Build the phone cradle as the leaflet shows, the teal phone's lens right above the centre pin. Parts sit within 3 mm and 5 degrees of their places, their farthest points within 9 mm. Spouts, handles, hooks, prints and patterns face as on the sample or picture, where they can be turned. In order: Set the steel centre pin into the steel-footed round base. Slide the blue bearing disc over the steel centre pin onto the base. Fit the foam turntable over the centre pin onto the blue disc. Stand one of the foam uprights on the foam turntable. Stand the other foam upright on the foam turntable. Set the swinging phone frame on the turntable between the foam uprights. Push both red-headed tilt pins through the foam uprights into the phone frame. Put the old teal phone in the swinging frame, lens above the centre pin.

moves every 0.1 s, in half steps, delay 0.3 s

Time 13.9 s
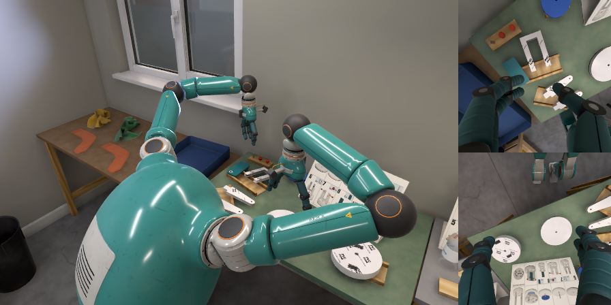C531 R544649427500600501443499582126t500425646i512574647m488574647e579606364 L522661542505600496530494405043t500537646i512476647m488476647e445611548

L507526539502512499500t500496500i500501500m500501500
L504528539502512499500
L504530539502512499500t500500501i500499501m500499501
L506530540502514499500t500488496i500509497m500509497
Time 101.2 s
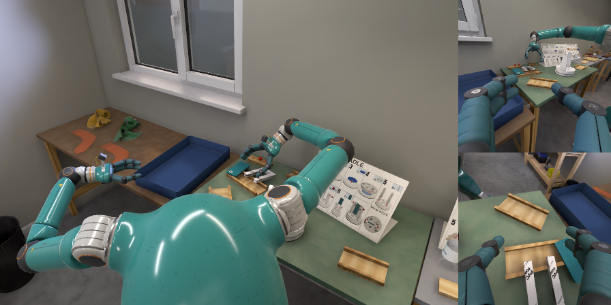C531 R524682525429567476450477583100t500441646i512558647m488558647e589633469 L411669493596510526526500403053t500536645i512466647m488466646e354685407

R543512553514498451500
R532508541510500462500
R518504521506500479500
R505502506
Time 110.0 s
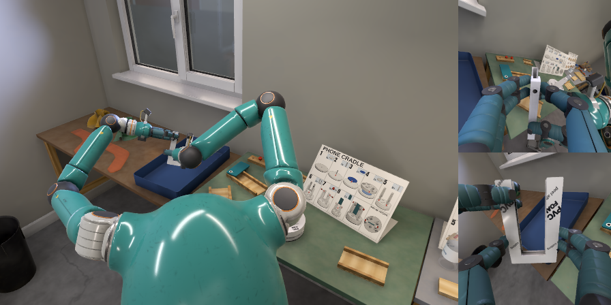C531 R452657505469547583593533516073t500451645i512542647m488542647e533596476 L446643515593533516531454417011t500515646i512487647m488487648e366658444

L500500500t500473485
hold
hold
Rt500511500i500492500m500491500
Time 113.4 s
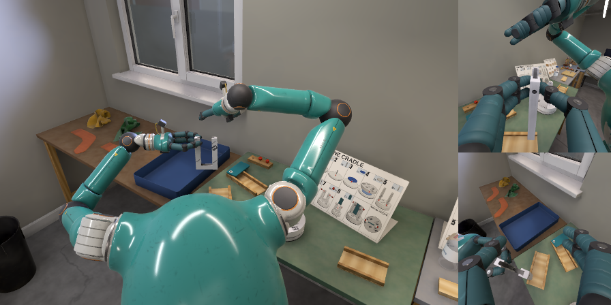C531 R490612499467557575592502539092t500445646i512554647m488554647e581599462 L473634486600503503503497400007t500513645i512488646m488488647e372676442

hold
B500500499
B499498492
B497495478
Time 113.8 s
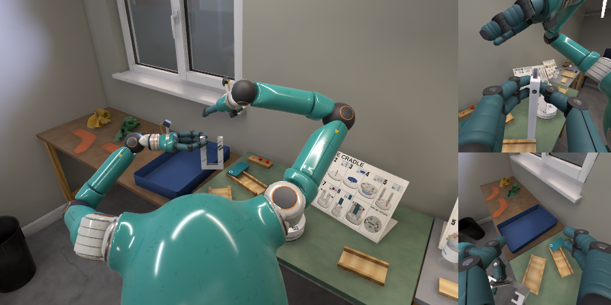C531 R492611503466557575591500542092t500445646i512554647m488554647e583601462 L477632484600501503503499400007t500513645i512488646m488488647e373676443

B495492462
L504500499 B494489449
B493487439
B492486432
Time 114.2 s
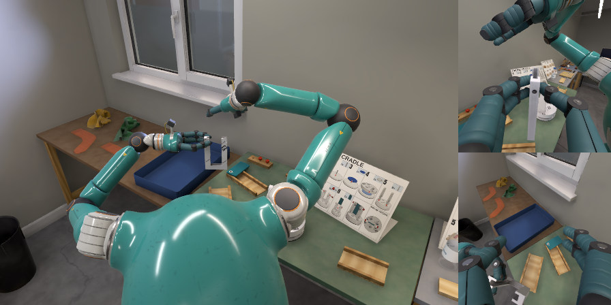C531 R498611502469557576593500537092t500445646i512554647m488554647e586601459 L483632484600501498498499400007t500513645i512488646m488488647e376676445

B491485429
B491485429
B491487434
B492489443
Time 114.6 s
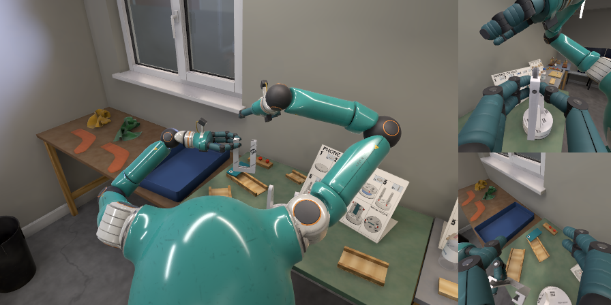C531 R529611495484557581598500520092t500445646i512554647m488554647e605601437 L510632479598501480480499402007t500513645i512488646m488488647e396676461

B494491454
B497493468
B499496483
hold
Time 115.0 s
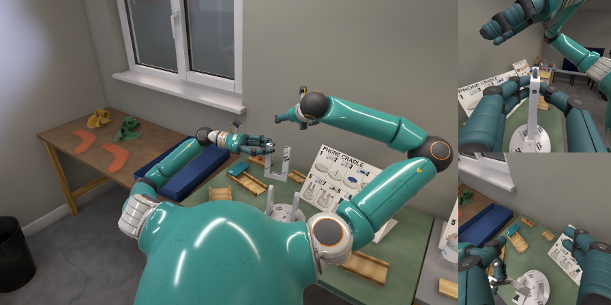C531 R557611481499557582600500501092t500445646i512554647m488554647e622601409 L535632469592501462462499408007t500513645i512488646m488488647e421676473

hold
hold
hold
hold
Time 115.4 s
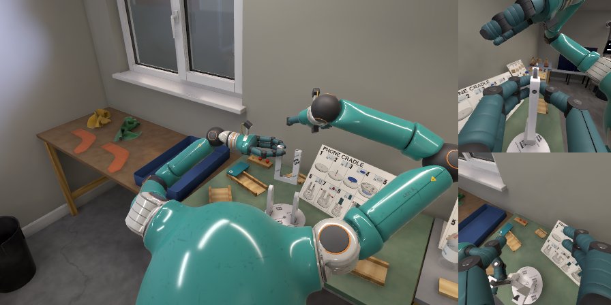C531 R563611477503557582600500496092t500445646i512554647m488554647e626601400 L541632467591501458458499409007t500513645i512488646m488488647e430676477

hold
L500502500
L497512503
L495524504499498498500
L497528503
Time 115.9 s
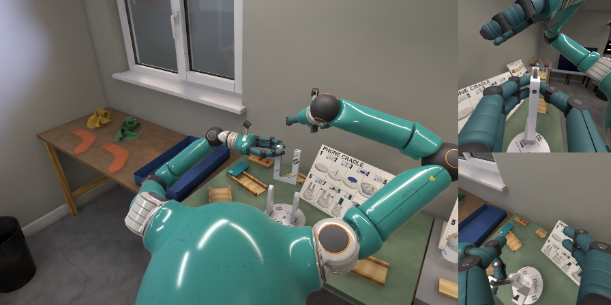C531 R563611477503557582600500496092t500445646i512554647m488554647e626601400 L541632467591501458458499409007t500513645i512488646m488488647e430676476

L500526500
L500514500
hold
L500500500
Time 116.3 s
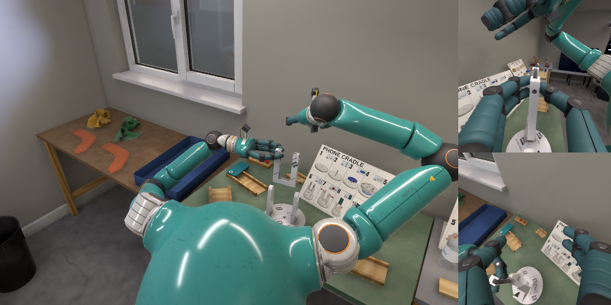C531 R563611477503557582600500496092t500445646i512554647m488554647e626601400 L540637467591500459459498409007t500513645i512488646m488488647e428679474

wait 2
L500506500
L500510500502500499500
L500514500
L500512500
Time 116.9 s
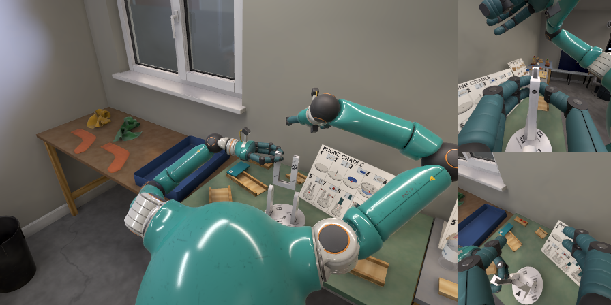C531 R563611477503557582600500496092t500445646i512554647m488554647e626601400 L540639467591501458458498409007t500513645i512488646m488488647e428680474

hold
hold
hold
L502506499500498500500
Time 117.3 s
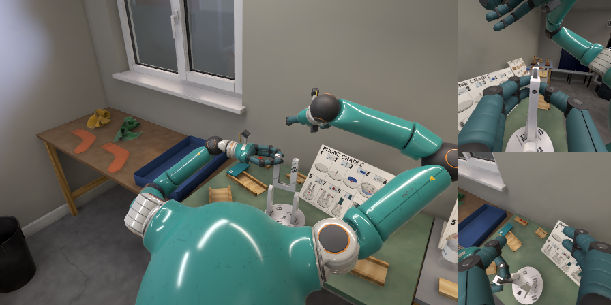C531 R563611477503557582600500496092t500445646i512554647m488554647e626601400 L540641467591500458458499409007t500513645i512488646m488488647e428682473

L502512499
L500512500
L500508500
L500508500
L500508500
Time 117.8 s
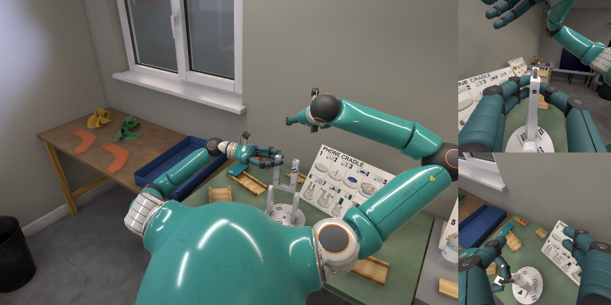C531 R563611477503557582600500496092t500445646i512554647m488554647e626601400 L540643467591500459459499409007t500513645i512488646m488488647e427683472

hold
L500502500
hold
Lt500475487i500521489
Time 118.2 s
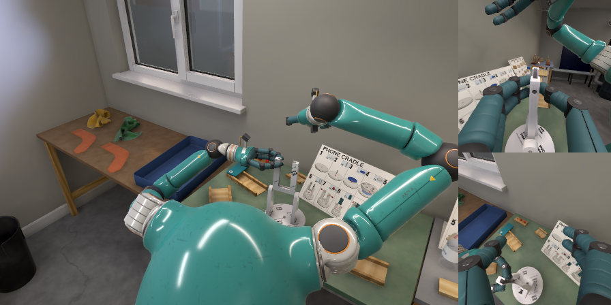C531 R563611477503557582600500496092t500445646i512554647m488554647e626601400 L540644467591500459459499409007t500513645i512488646m488488647e427684471

L500502500
L500514500
L500530500
L500546500
L500556500
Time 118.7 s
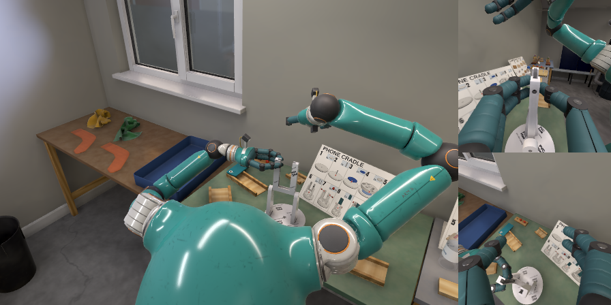C531 R563611477503557582600500496092t500445646i512554647m488554647e626601400 L540645467591500459459499409007t500513645i512488646m488488647e427684471

L500562500
L500564500
L500556500
L500546500
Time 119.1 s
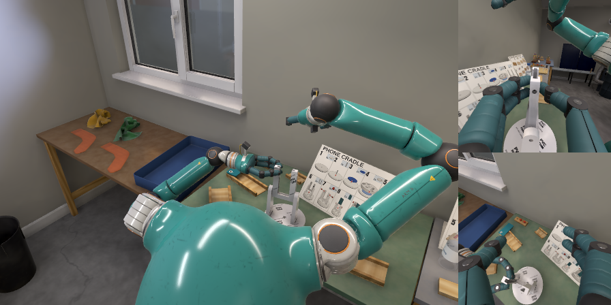C531 R563611477503557582600500496092t500445646i512554647m488554647e626601400 L540654467591500459459499409007t500513645i512488646m488488647e426690467

L500536500501500502500
L500528500
L500526500
L500524500
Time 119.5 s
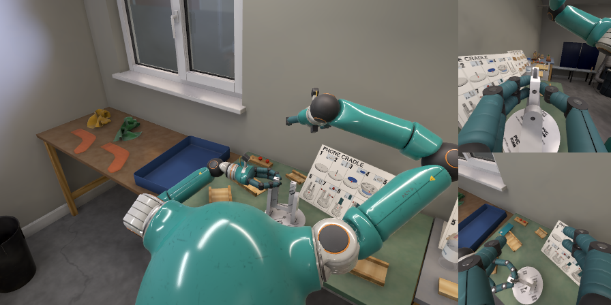C531 R563611477503557582600500496092t500445646i512554647m488554647e626601400 L540666467591500459459499409007t500513645i512488646m488488647e426696462

L500514500
hold
L500502500
Le495496504
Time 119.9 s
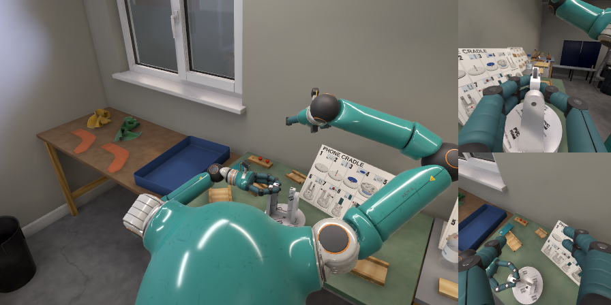C531 R563611477503557582600500496092t500445646i512554647m488554647e626601400 L540672467591501459459500409007t500513645i512488646m488488647e425699459

hold
hold
L500502500
L500506500
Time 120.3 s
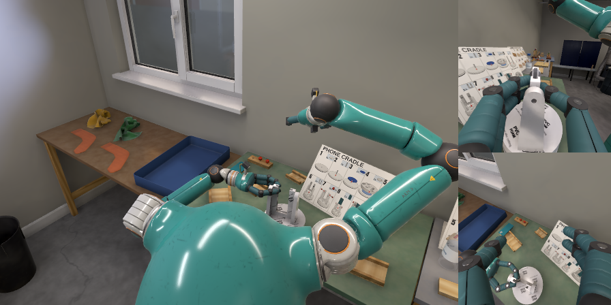C531 R563611477503557582600500496092t500445646i512554647m488554647e626601400 L540673467591501459459499409007t500513645i512488646m488488647e425699459

L500508500
L501508502
L501506502
hold
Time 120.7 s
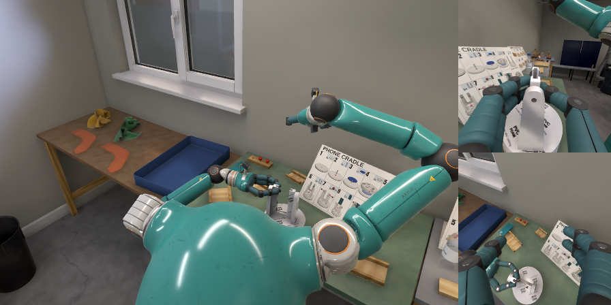C531 R563611477503557582600500496092t500445646i512554647m488554647e626601400 L540673467591501459459500409007t500513645i512488646m488488647e425699459

hold
Lt500487494i500511495m500512495
Lt500501500i500501500m500501500
L500502500501502502500t500501500i500499500m500499500
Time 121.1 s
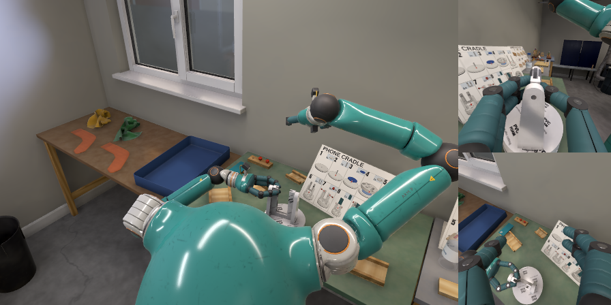C531 R563611477503557582600500496092t500445646i512554647m488554647e626601400 L540674467591501459459500409007t500513645i512488646m488488647e425699459

Lt500502500i500497500m500497500
Lt500503500i500496500m500496500
Lt500507500i500492500m500491500
Lt500509500i500491500m500490500
Lm500493499
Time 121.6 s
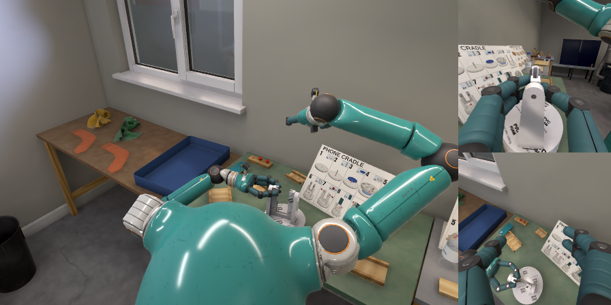C531 R563611477503557582600500496092t500445646i512554647m488554647e626601400 L540674467591502458458500409013t500516646i512486647m488486647e425699459

hold
hold
hold
hold
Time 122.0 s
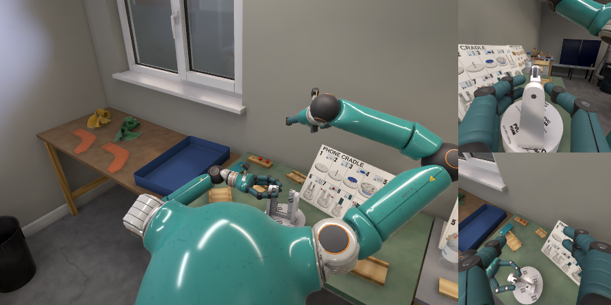C531 R563611477503557582600500496092t500445646i512554647m488554647e626601400 L540674467591502458458500409030t500524646i512477647m488477647e425699459

L482488507499500498500
L466472516
L459446517
L461422510498500501500
L468404491
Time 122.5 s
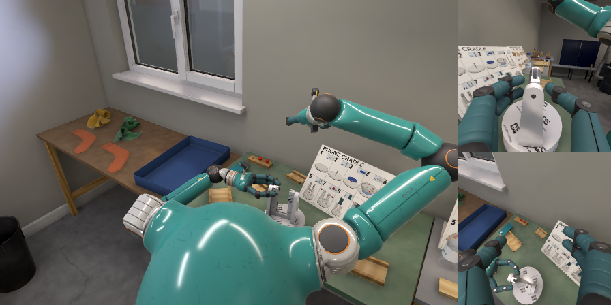C531 R563611477503557582600500496092t500445646i512554647m488554647e626601400 L538673468591501458458499409032t500525646i512476647m488476646e424699459

L477398467
L481408448
L481426438500500500500e472454516
L482456436
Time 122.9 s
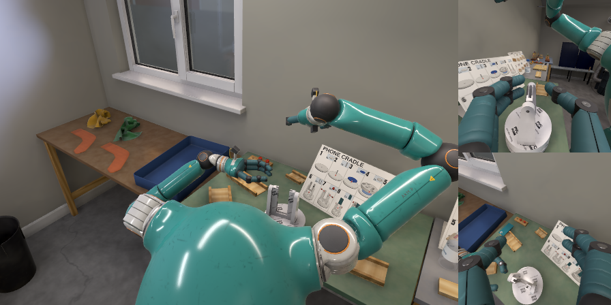C531 R563611477503557582600500496092t500445646i512554647m488554647e626601400 L531655468591502459459498409032t500525646i512476647m488476646e419691463

L484486445
L490500467
hold
hold
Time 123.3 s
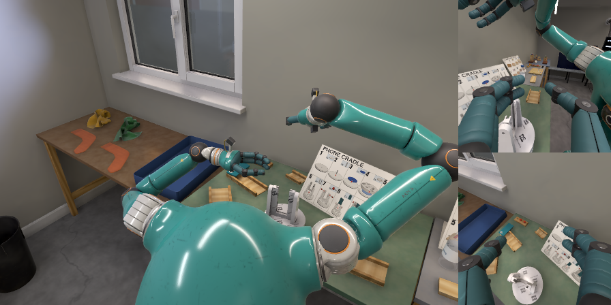C531 R563611477503557582600500496092t500445646i512554647m488554647e626601400 L527642455591502459459499409032t500525646i512476647m488476646e413682467

hold
B501500501
B505502508
B512506522
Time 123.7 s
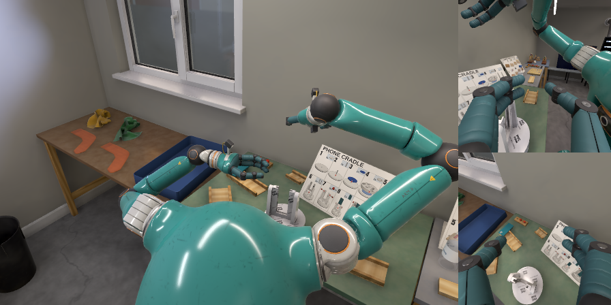C531 R563611477503557582600500496092t500445646i512554647m488554647e626601400 L526642453591502459459499409032t500525646i512476647m488476646e411682466

B520510538
B528513552
B534516562
B537518568
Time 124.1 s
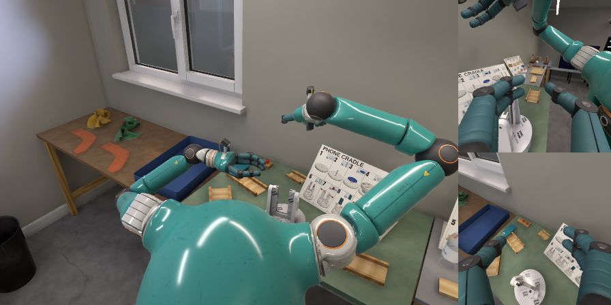C531 R558611483499557582600500501092t500445646i512554647m488554647e624601406 L522642457593502463463499407032t500525646i512476647m488476646e408682466

L498500501 B538519571
B537519569
B534517564
B530515556
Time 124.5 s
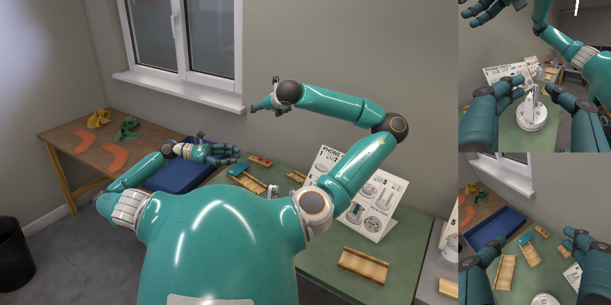C531 R531611509484557581598500519092t500445646i512554647m488554647e612601443 L501642477598502481481499402032t500525646i512476647m488476646e389682463

B523511543
B515507528
B506503512
hold
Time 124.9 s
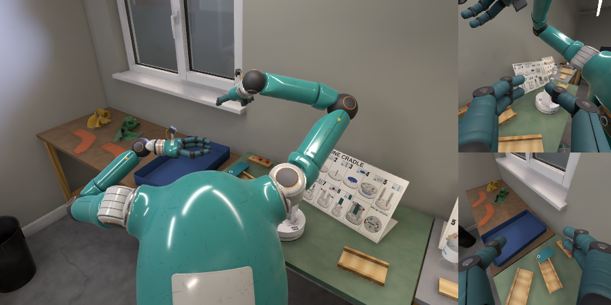C531 R500612529470557576593500537092t500445646i512554647m488554647e591601480 L476642491600501499499498400032t500525646i512476647m488476646e368682457

hold
hold
hold
hold
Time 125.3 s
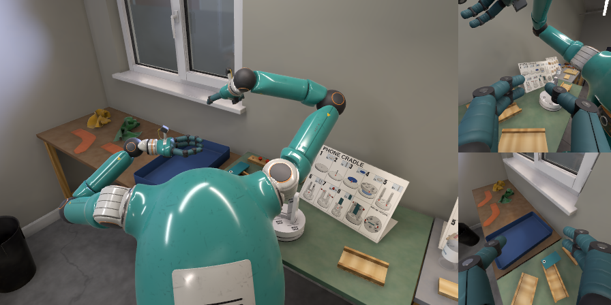C531 R495611531467557575592500540092t500445646i512554647m488554647e585601489 L472642493600501502503499400032t500525646i512476647m488476646e363682454

hold
R512518508493500498500t500505500i500498500m500497500
R526540518488500495500t500513500i500489500m500489500
R539560527481502493500m500488500
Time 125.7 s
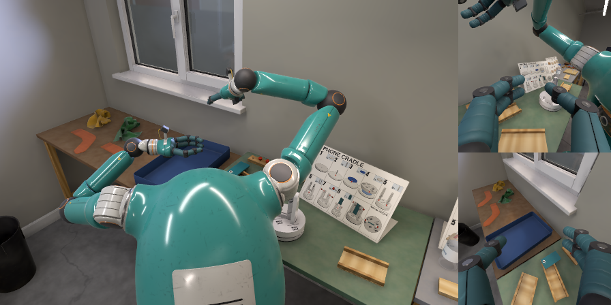C531 R495611531467557575592500540092t500445646i512554647m488554647e585601489 L472642493600501502502499400032t500525646i512476647m488476646e363682454

R547572533475502490500i500489500m500488500
R554584538471502488500t500504500i500489500m500488500
R558590540470502489500t500503500i500488500m500488500
R559592541470502489500t500505500i500488500m500488500e520526493
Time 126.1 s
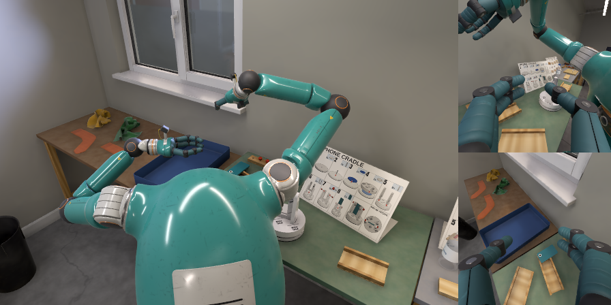C531 R501621535470566569592501540071t500456646i512545647m488544647e588604488 L472642493600501503503499400032t500525646i512476647m488476646e363682454

R559592541471502488500t500511500i500488500m500488500e511522498
R559592541470502486500t500512500i500494500m500495500e507524505
R559592541468502488500t500512500i500494500m500495500e499528514
R558592543468502488500t500504499i500495499m500495499e494526518
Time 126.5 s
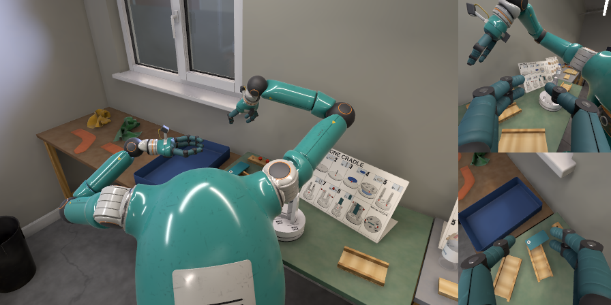C531 R513641544477582553592501538053t500461646i512531647m488530647e593611487 L472642493600501503503499400032t500525646i512476647m488476646e363682454

R558592543470502486500t500514495i500486496m500486496e490526522
R559594541470502486500t500504499i500497499m500497499e484524524
R558592540471502488500t500513497i500492498m500492498
R555588540471502488500t500496503i500506502m500506502
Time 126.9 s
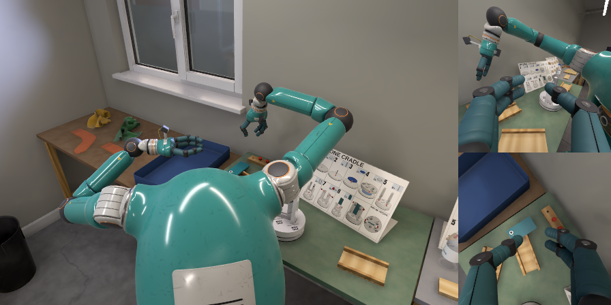C531 R526661552486594532593502537033t500473645i512523647m488523646e593616489 L472642493600501503503499400032t500525646i512476647m488476646e363682454

R551582538472500489500m500506502
R542570530478500490500
R532552522485502492500
R519528513492502497500t500499500
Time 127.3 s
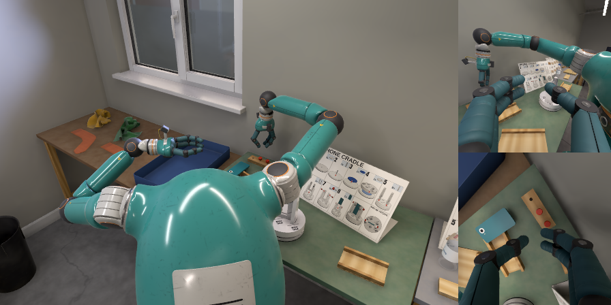C531 R538680561494599510593502536022t500480644i512519646m488519645e589622496 L472642493600501503503499400032t500525646i512476647m488476646e363682455

hold
hold
hold
hold
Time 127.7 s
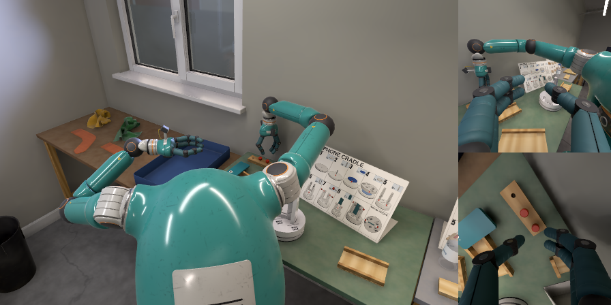C531 R544690565498600500594502535031t500475646i512523647m488523647e583628501 L472642493600501503503499400032t500525646i512476647m488476646e363682455

hold
R500516500
R500534500
R500546500
R500544500
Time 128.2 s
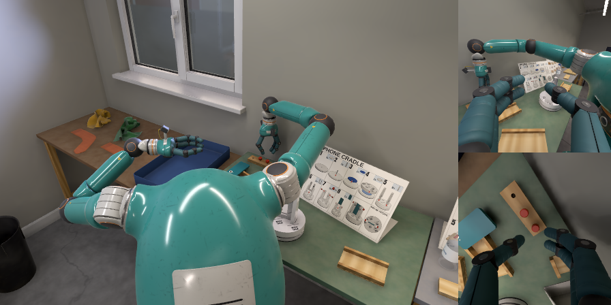C531 R544690565498600501594501535031t500475646i512523647m488523647e583628501 L472642493600501502503499400032t500525646i512476647m488476646e363682455

R500538500502500499500
R500530500
R500518500
hold
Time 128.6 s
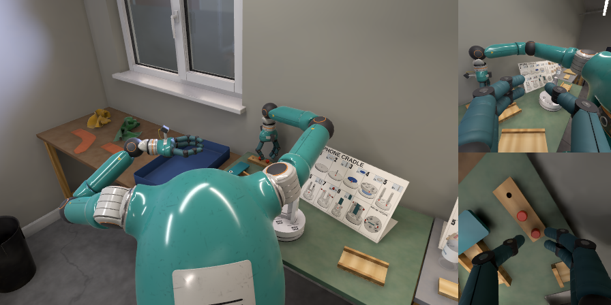C531 R544698565498600500594501535031t500475646i512523647m488523647e583631502 L472642493600501502503499400032t500525646i512476647m488476646e363682455

hold
hold
Rt500506500i500495500m500495500
hold
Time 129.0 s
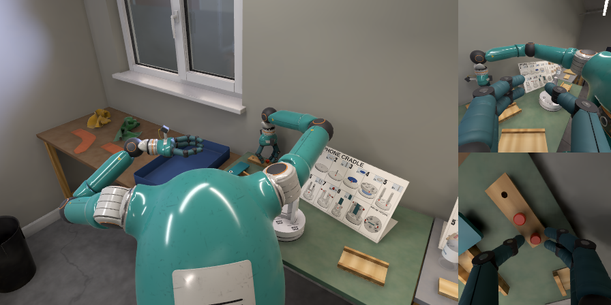C531 R544702565499600501594501535031t500475646i512523647m488523647e583633502 L472642493600501502503499400032t500525646i512476647m488476646e363682455

Rt500506500i500495500m500495500
Rt500506500i500495500m500495500
Rt500506500i500495500m500495500
Rt500506500i500495500m500495500
Rt500506500i500495500m500494500
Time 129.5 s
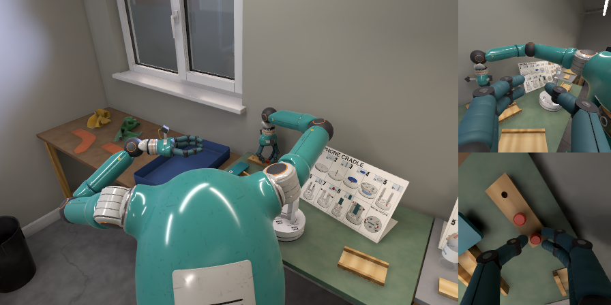C531 R544702565499600501594501535020t500481646i512518647m488518647e583633502 L472642493600501502503499400032t500525646i512476647m488476646e363682455

Rt500501500i500495500m500497500
Rt500504499i500498499m500497499
Rt500509496i500494497m500493497
Rt500515493i500491496m500489496
